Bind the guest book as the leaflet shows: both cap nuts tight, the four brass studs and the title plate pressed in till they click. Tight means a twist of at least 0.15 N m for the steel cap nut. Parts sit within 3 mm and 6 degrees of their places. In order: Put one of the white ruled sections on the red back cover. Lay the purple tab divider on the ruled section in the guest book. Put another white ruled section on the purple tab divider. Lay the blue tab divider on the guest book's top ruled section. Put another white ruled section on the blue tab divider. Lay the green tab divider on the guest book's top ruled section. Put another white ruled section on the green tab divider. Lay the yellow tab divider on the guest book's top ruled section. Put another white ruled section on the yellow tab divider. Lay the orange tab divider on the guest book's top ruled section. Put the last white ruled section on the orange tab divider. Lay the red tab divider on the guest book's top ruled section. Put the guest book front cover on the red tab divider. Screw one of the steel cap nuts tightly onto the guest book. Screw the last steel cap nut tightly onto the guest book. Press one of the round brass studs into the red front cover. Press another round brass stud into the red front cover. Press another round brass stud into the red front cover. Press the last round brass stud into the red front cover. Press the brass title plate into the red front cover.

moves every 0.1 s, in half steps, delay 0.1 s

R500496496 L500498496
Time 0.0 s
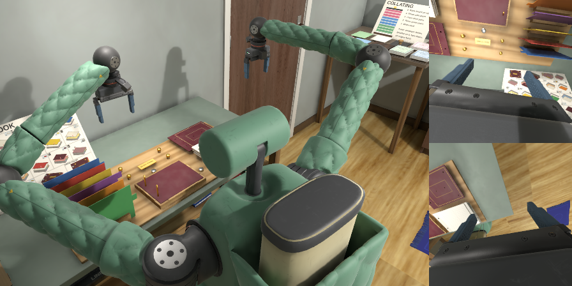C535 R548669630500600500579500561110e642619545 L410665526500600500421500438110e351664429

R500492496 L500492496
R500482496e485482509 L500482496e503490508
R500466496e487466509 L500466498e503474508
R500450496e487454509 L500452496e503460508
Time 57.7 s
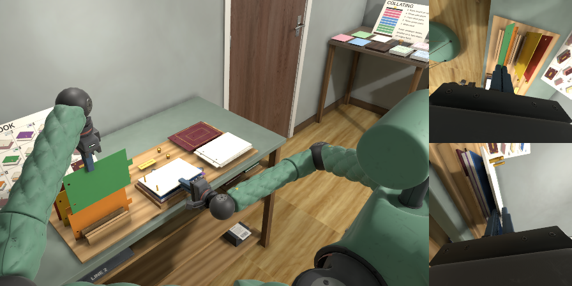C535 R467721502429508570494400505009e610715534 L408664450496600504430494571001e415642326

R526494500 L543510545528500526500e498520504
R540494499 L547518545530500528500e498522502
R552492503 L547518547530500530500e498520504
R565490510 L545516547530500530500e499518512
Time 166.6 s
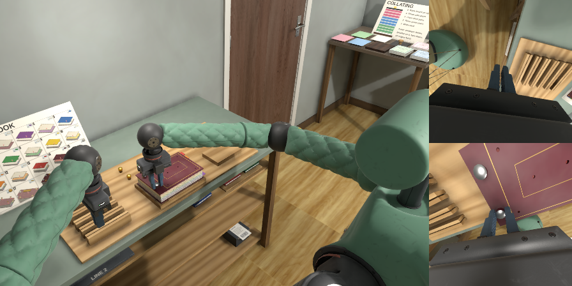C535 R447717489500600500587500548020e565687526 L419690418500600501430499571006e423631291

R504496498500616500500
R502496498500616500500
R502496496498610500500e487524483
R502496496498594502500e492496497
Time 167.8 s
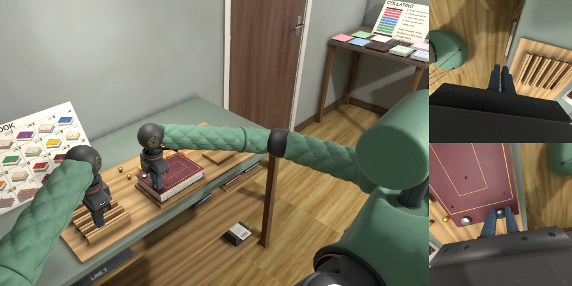C535 R447717489500600500571500429023e565692524 L419690418500600501430499571006e423631291

R504494500500402500500e499446514
R504494500498390500500
R504498500498386500500e494478502
R502498502500386500500
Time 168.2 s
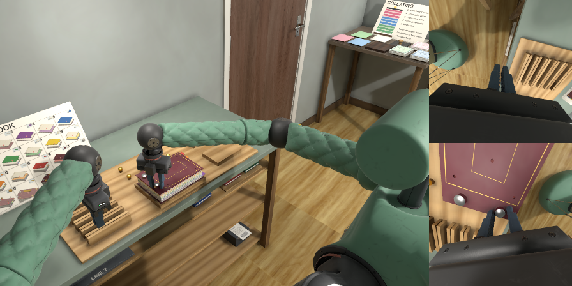C535 R447717489500600500599500487028e566683527 L419690418500600501430499571006e423631291

R502496502500388502500
R504496498500386500500
R504496500500386500500e492482499
R502496500500386500500
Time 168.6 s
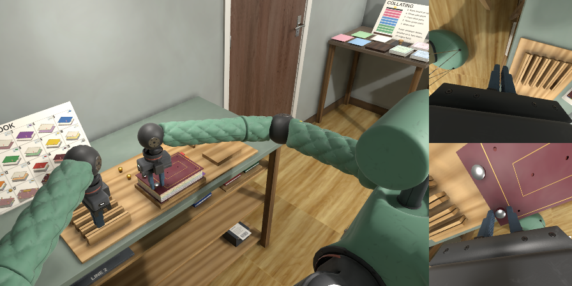C535 R447717489500600500578500562028e566679529 L419690418500600501430499571006e423631291

R502496500500388500500
R502498498500388500500
R502496500500388500500e492488497
R502496502500388500500
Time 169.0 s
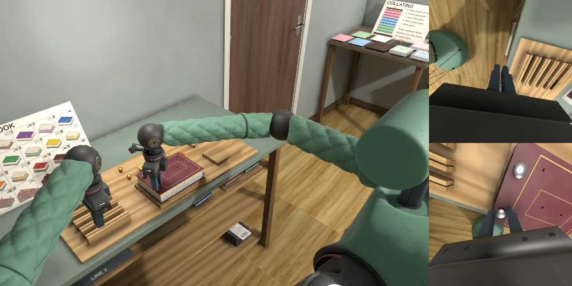C535 R447717489500600500509500600028e566675529 L419690418500600501430499571006e423631291

R504496500500388500500e492488497
R504498500500388500500
R504496500500386500500
R502496500500388500500e488486495
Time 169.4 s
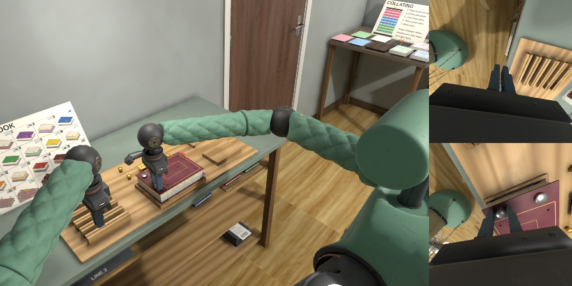C535 R447717489500600500434500575028e567672530 L419690418500600501430499571006e423631291

R502496500500386500500
R502496500500388502500
R504498500500388502500
R504496500500386500500e490490495
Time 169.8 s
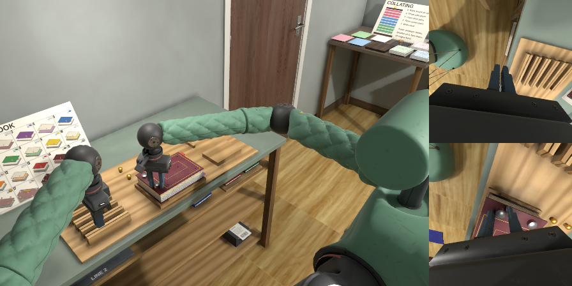C535 R447717489500600500400500506028e567669530 L419690418500600501430499571006e423631291

R504496500500388500500
R502496500500386500500
R502498500500388500500
R502496500500386502500e490494495
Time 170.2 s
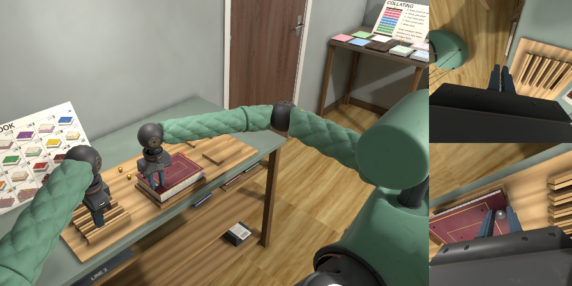C535 R447717489500600500427500432028e567667531 L419690418500600501430499571006e423631291

R504496500500390502500
R504496500500410500500
R502496500500436500472
R502496500500486500500
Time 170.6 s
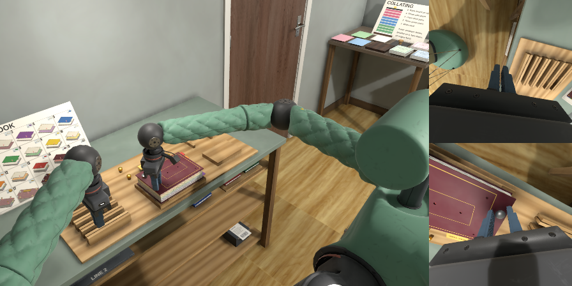C535 R447717489500600500493500400028e567665531 L419690418500600501430499571006e423631291

R502498500500534500500
R504498500500576500500e490508493
R504498498500600500500
R504498500500610500500
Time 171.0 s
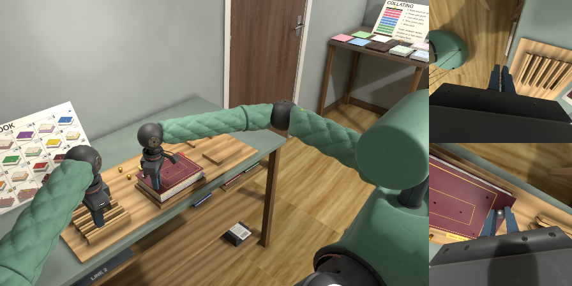C535 R447717489500600500479500402020e567665531 L419690418500600501430499571006e423631291

R504498500500614500500e490514493
R504498500500614500500
R504498500500614500500
R504498500500612500500e487516491
